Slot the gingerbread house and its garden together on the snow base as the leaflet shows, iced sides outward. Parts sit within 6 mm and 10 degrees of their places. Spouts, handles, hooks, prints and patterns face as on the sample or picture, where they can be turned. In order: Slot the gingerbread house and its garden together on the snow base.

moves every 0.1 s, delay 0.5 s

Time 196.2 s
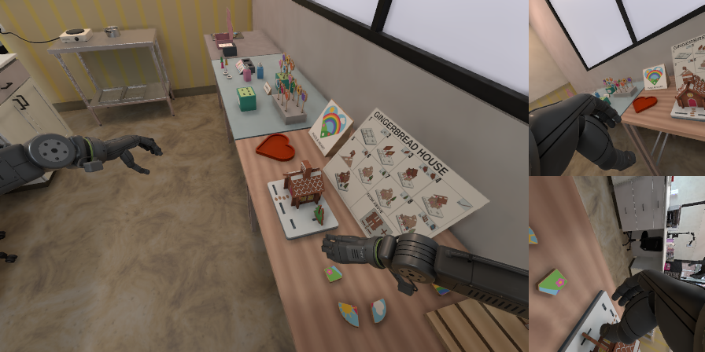C547 R552641318509575566402517494037t512515604i518564605m503564605r489564603l477566592e624577248 L427601358539590518466532412045t512490604i518432606m504432605r490431602l477430592e376557261

R531503501500521499500
R531503499499521500500
R531503496499522500500
R531504493498522500500
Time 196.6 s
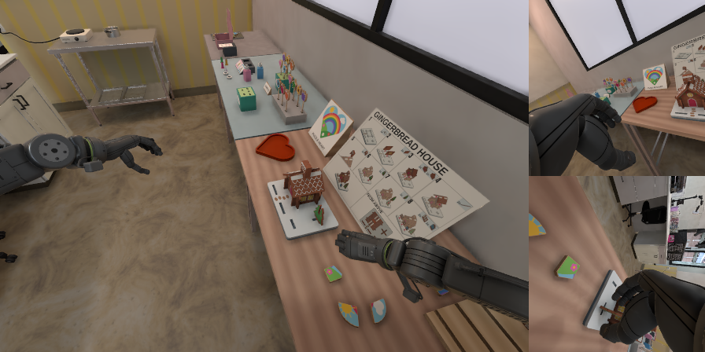C547 R563642319526575561403518519037t512515604i518564605m503564605r489564603l477566592e625578243 L427601358539590518466532412045t512490604i518432606m504432605r490431602l477430592e376557261

R530504491498522500500
R530504490498521500500
R529503488498521500500
R529503486498521501500
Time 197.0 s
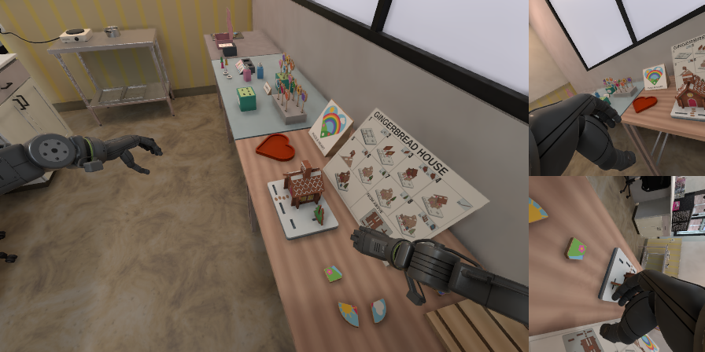C547 R574644320540575553411518542037t512515604i518564605m503564605r489564603l477566592e626578239 L427601358539590518466532412045t512490604i518432606m504432605r490431602l477430592e376557261

R528503484497521502500
R528504483497522502500
R527504481497522503500
R526504479497521503500
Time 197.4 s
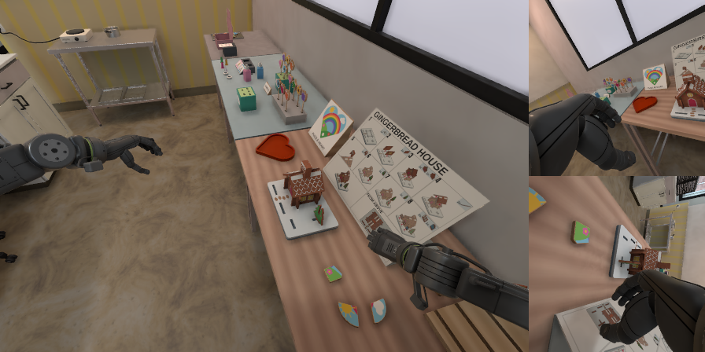C547 R585645318552576539425519563037t512515604i518564605m503564605r489564603l477566592e627577237 L427601358539590518466532412045t512490604i518432606m504432605r490431602l477430592e376557261

R524503477497521504500
R522503475498521504500
R521503474498521505500
R520503473498520506500
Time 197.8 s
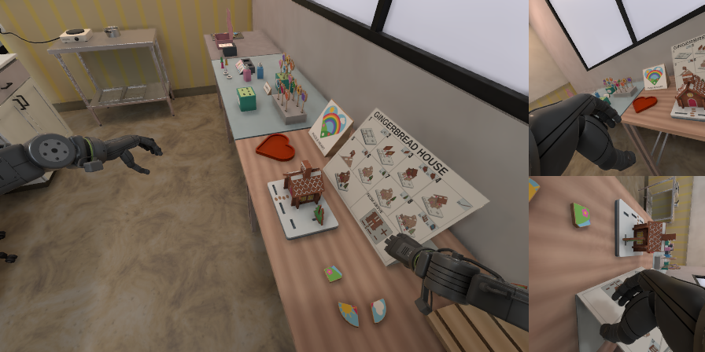C547 R595647312558578522443520579037t512515604i518564605m503564605r489564603l477566592e628574234 L427601358539590518466532412045t512490604i518432606m504432605r490431602l477430592e376557261

R520503474498520507500
R520504475499520507500
R520503478499520507500
R519503479499519507500
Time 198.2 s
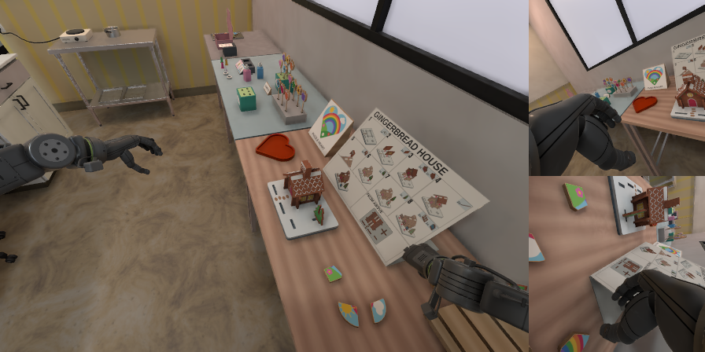C547 R603648304558581505463521591037t512515604i518564605m503564605r489564603l477566592e629570231 L427601358539590518466532412045t512490604i518432606m504432605r490431602l477430592e376557261

R516503481500518507500
R514503481500516506500
R515503482501517507500
R517503482502518508500
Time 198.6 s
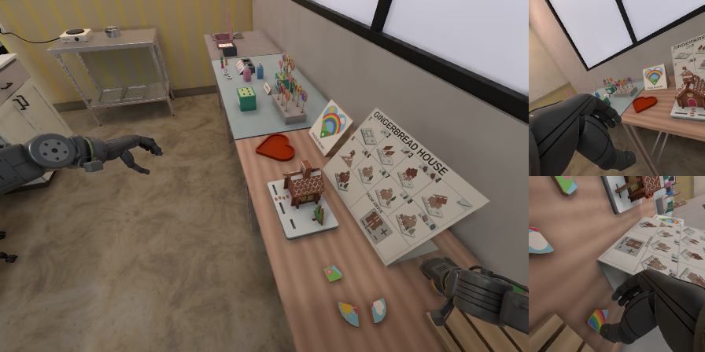C547 R610650295551586490485520597037t512515604i518564605m503564605r489564603l477566592e630564228 L427601358539590518466532412045t512490604i518432606m504432605r490431602l477430592e376557261

R522503485503519509500
R525503488504520509500
R527503491504520509500
R528503492505520509500
